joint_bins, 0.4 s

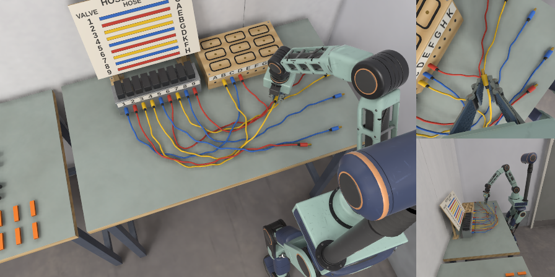R joints 4 24 18 111 -24 43 73, 506 46 117, 13 -13 -98, -68 -73 1, 14. Torso joints 380. Base. Camera -152 506 1295, 44 -12 -89, -33 -95 -3

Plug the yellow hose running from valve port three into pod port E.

140 166 147 81 118 132 45 0 128 128 128 128
